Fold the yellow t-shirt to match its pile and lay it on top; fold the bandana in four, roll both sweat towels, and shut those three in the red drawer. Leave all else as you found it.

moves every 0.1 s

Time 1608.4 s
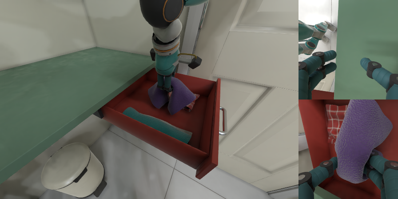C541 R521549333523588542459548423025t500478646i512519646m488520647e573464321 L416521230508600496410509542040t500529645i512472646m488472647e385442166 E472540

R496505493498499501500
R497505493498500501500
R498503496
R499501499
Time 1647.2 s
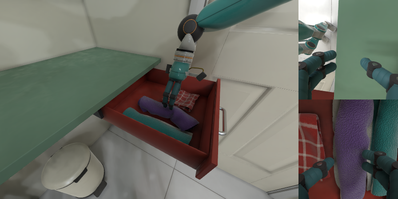C541 R524567325485595474452470418046t500467645i512531646m488531646e593475316 L416522230508600496410509542040t500529645i512472646m488472647e385442166 E472540

R502507503498500502500
R501508502497500502500t500505500i500496500m500496500
R499507500496500502500
R499507498496500503500t500501500
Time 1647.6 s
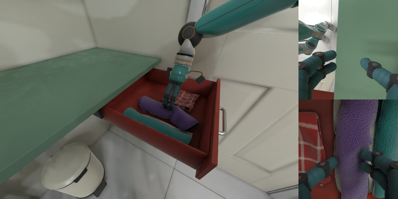C541 R524570325482593469453464419037t500473645i512527646m488526646e593478315 L416522230508600496410509542040t500529645i512472646m488472647e385442166 E472540

R499506498496500503500t500504499i500497500m500498500
R499506497496500502500t500505499i500496500m500497500
R498505497496500502500
R498504497497500502500m500498500
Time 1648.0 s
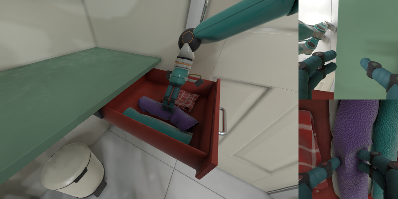C541 R523572324479591463455458422030t500477644i512524646m488524646e593482315 L416522230508600496410509542040t500529645i512472646m488472647e385442166 E472540

R498503496498500501500
R499503497
R499503498t500499501
R499502499
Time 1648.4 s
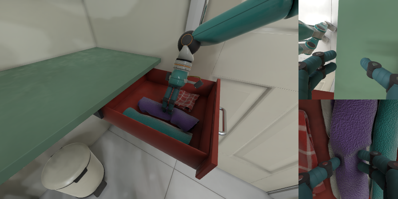C541 R523573323478590462455456422030t500477645i512524646m488524646e592483315 L416522230508600496410509542040t500529645i512472646m488472647e385442166 E472540

R500502499i500499500
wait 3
R499502499500499500500
R498503499
R497503499500499500500
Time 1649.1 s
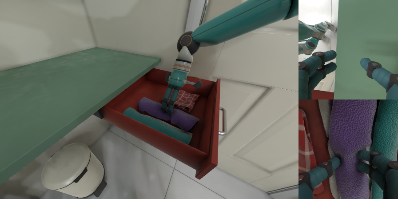C541 R522574323478590462456456422029t500478645i512524646m488524646e592483315 L416522230508600496410509542040t500529645i512472646m488472647e385442166 E472540

R496502499500498500500
R495502499
R494502498
R494501498500499500500
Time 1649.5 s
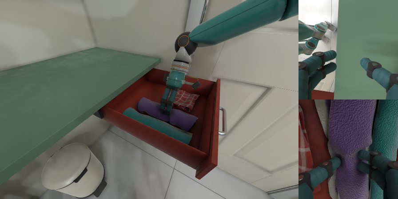C541 R520574322479590462457457421029t500478645i512524646m488524646e590484315 L416522230508600496410509542040t500529645i512472646m488472647e385442166 E472540

R494501499
R494502499
R494502499500499501500
R495501499
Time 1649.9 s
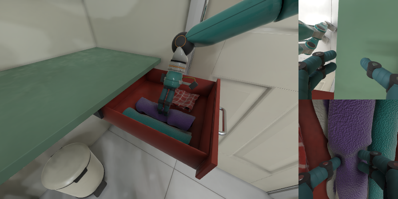C541 R518574322480590461458456420029t500478645i512524646m488524646e588484316 L416522230508600496410509542040t500529645i512472646m488472647e385442166 E472540

R495502499
R494502498500499500500e494499503
R494501499
R496501499
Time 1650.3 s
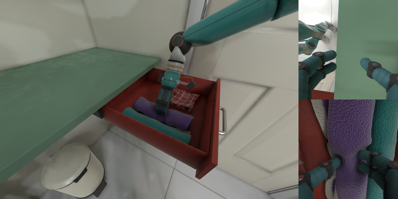C541 R516573321480590461459456420029t500478645i512524646m488524646e586484317 L416522230508600496410509542040t500529645i512472646m488472647e385442166 E472540

hold
hold
hold
R501500502t500497500i500501500m500501500
R502498503t500493501i500504501m500504501
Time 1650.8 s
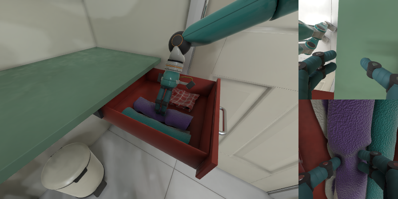C541 R516573321480590461459456420029t500478645i512524646m488524646e586484317 L416521230508600496410509542040t500529645i512472646m488472647e385442166 E472540

R502496504t500490501i500508500m500508500
R502495504t500490501i500507500m500508500
R501494503501501499500i500506500
R501494502i500503500
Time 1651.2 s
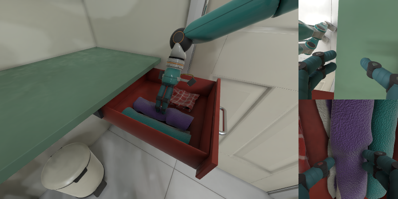C541 R517571323480590462459457420048t500467646i512532647m488532646e587482317 L416521230508600496410509542040t500529645i512472646m488472647e385442166 E472540

R501494502i500501500
R501494502501500500500
R501494503
R501494503501501499500
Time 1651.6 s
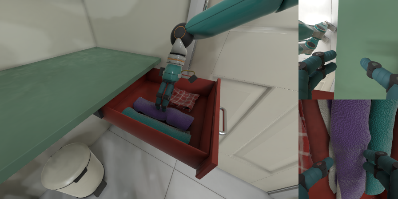C541 R517568324480591463458458419050t500466646i512533647m488533646e588481317 L416521230508600496410509542040t500529645i512472646m488472647e385442166 E472540

R501494502501502499500
R501494502502502499500
R502494502502503499500
R502494502502504499500
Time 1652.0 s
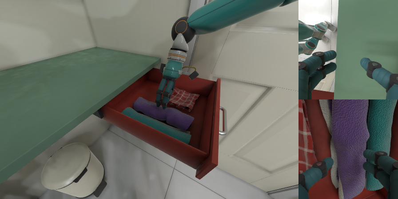C541 R518565325481592466455461420050t500466646i512533647m488533646e589478317 L416521230508600496410509542040t500529645i512472646m488472647e385442166 E472540

R501494503502505498500
R500494503502504498500
R501494503502504499500
R502495502502504499500
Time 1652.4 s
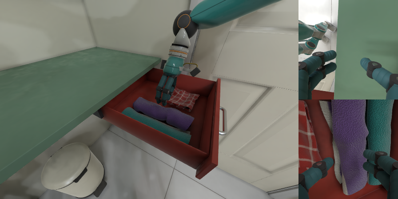C541 R518563326480593470449465422050t500466646i512533647m488533646e591476317 L416521230508600496410509542040t500529645i512472646m488472647e385442166 E472540

R501495502502504499500
R501494503502504498500
R501494503502504498500
R501494503502504499500
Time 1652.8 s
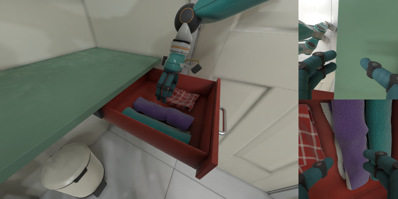C541 R519560328481595475443468424050t500466646i512533647m488533646e592473316 L416521230508600496410509542040t500529645i512472646m488472647e385442166 E472540

hold
hold
hold
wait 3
R499500499
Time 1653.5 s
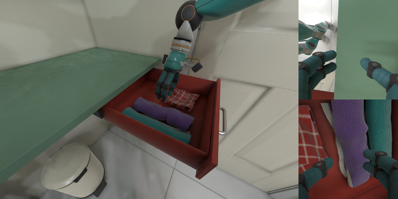C541 R519559328481595476441469425050t500466646i512533647m488533646e593472316 L416521230508600496410509542040t500529645i512472646m488472647e385442166 E472540

hold
R500500500
hold
R501500500500501500500t500496500i500504500m500504500
R502499501500508499500t500488500i500512500m500512500e502494499
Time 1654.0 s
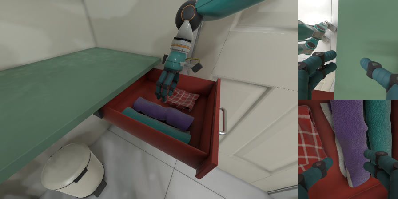C541 R519559328480595476440469426054t500464646i512535647m488535646e593472316 L416521230508600496410509542040t500529645i512472646m488472647e385442166 E472540

R503498503501515498500t500483500i500517500m500517500
R504497504502518498500
R505498503501518498500
R504498503501518498500
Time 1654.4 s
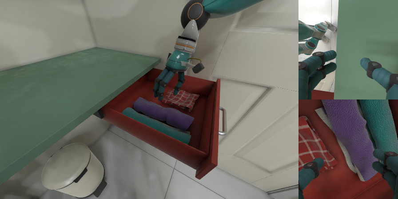C541 R521559330478596483422472444084t500449646i512550647m488550647e595470315 L416522230508600496410509542040t500529645i512472646m488472647e385442166 E472540

R503498503501518498500
R503498502501518498500
R503498502501518498500
R503499503501518497500
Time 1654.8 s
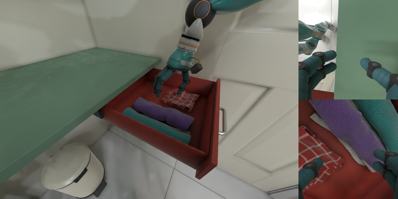C541 R522558331478597491409476468085t500448646i512550647m488550646e598468314 L416522230508600496410509542040t500529645i512472646m488472647e385442166 E472540

R503499502501517497500
R502499502500517497500e500494500
R502500502499517497500
R501500502496517497500
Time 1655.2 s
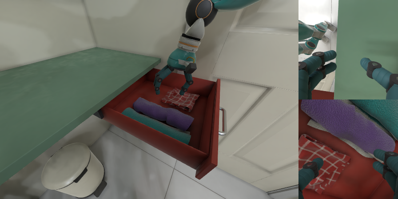C541 R523558332480598496402480493085t500448646i512550647m488550646e598466314 L416522230508600496410509542040t500529645i512472646m488472647e385442166 E472540

R502500502492516496500
R501500503491515496500
R501500503491515496500
R501500503491515496500
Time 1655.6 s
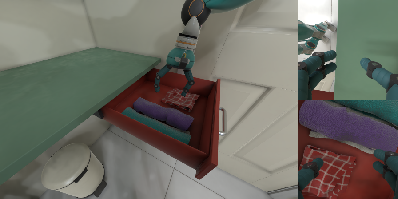C541 R524558333484598487403487518085t500448646i512550647m488550646e595467315 L416522230508600496410509542040t500529645i512472646m488472647e385442166 E472540

R501500503491515496500
R502500502491515496500
R501501502491515497500
R501501502491515497500
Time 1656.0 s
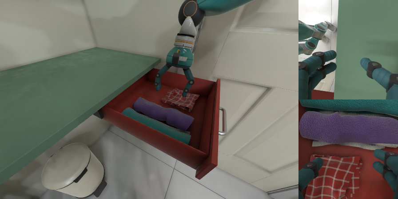C541 R524558334485596477409496541085t500448646i512550647m488550646e593469316 L416522230508600496410509542040t500529645i512472646m488472647e385442166 E472540

R501500502492514496500
R500500501495509497500
hold
R500500500
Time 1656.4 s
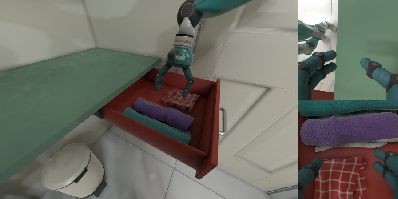C541 R524558334486595472414502551085t500448646i512550647m488550646e591470317 L416522230508600496410509542040t500529645i512472646m488472647e385442166 E472540

Re500496501
hold
hold
hold
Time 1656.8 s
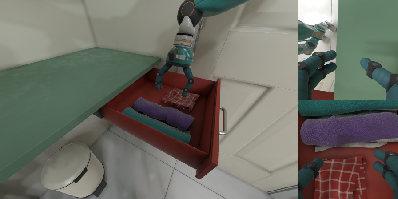C541 R524557334486595473414502551085t500448646i512550647m488550646e591469317 L416521230508600496410509542040t500529645i512472646m488472647e385442166 E472540

hold
R501503497502501499500i500501500m500501500
R502506495504501498500
R502506495506501497500
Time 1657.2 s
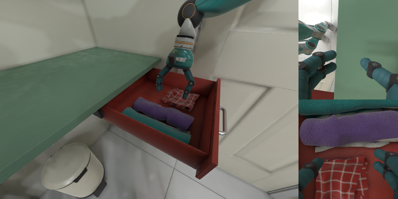C541 R525559333487596477415501552085t500448646i512551647m488551646e592469317 L416521230508600496410509542040t500529645i512472646m488472647e385442166 E472540

R502506495506501497500
R502506494505501497500
R503506494505502497500
R502506495506502497500
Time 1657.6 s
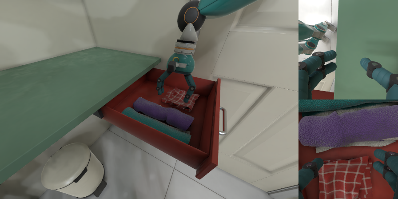C541 R526562330491599485416501554085t500448646i512551647m488551646e592468317 L416521230508600496410509542040t500529645i512472646m488472647e385442166 E472540

R501506495506501497500
R501507495505501496500
R501506496505501496500
R501505496506501497500
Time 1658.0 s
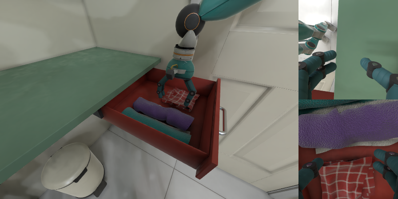C541 R526564329497600494417501555085t500448646i512551647m488551646e591468317 L416521230508600496410509542040t500529645i512472646m488472647e385442166 E472540

R501505497506501497500
R500506498504501498500
R499507498503501498500
R499508498
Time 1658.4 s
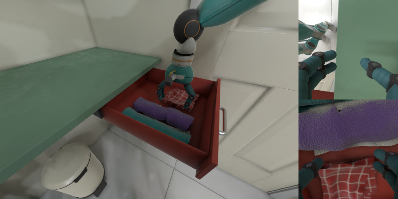C541 R526567328500600500418500557085t500448646i512551647m488551646e589469318 L416521230508600496410509542040t500529645i512472646m488472647e385442166 E472540

R499508499
R500508499e496502501
R500509498
R499508499
